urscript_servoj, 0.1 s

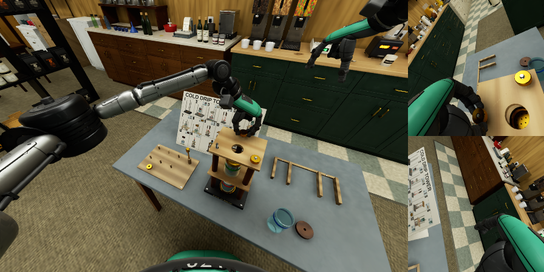R joints 87 64 -58 87 78 -81 -1, 558 -368 1209, 3 -12 -99, 95 32 -1, 95, tips 15 -9 124, 24 102 126, 6 102 126, -10 40 66, -21 39 60. L joints 82 12 -78 80 94 -65 -28, 457 -133 1048, 0 0 -100, 1 100 0, 19, tips 16 -28 124, 25 -63 125, 6 -62 125, -10 -43 56, -22 -42 51. Torso joints 332. Base. Head 0 43. Camera 102 0 1390, 70 0 -72, 0 -100 0
servoj([1.5243, 1.1128, -1.0040, 1.5166, 1.3673, -1.4175, -0.0150]) # right
rq_move(1) # right
set_thumb([0.015, -0.009, 0.124]) # right
set_index([0.024, 0.102, 0.126]) # right
set_middle([0.006, 0.102, 0.126]) # right
set_ring([-0.010, 0.040, 0.066]) # right
set_little([-0.021, 0.039, 0.060]) # right
servoj([1.4273, 0.2128, -1.3555, 1.3884, 1.6424, -1.1268, -0.4856]) # left
rq_move(204) # left
set_thumb([0.016, -0.028, 0.124]) # left
set_index([0.025, -0.063, 0.125]) # left
set_middle([0.006, -0.062, 0.125]) # left
set_ring([-0.010, -0.043, 0.056]) # left
set_little([-0.022, -0.042, 0.051]) # left
set_torso([0.332])
set_base([0.000, 0.000, 0.0000])
set_head([0.0015, 0.7516])

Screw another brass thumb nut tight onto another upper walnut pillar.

servoj([1.5242, 1.1137, -1.0034, 1.5154, 1.3688, -1.4172, -0.0168]) # right
set_thumb([0.015, -0.008, 0.124]) # right
set_index([0.024, 0.101, 0.125]) # right
set_ring([-0.010, 0.041, 0.065]) # right
servoj([1.4211, 0.0494, -1.2889, 1.0863, 1.8256, -1.3895, -1.0604]) # left
rq_move(244) # left
set_thumb([0.018, -0.045, 0.119]) # left
set_index([0.023, -0.053, 0.122]) # left
set_middle([0.005, -0.057, 0.123]) # left
set_little([-0.022, -0.042, 0.052]) # left
set_head([-0.0014, 0.7499])
